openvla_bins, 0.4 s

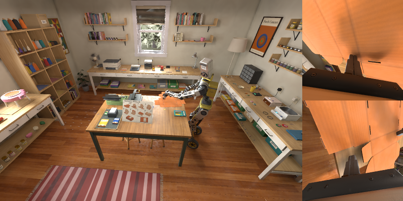R 521 -52 2233, -52 72 46, -85 -40 -34, 0. L 220 -35 2209, -20 46 86, -43 75 -50, 0. Base. Camera 1234, 0 -83 -56

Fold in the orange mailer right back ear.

115 122 123 128 129 126 7 128 128 128 128 128 128 11 128 128 128
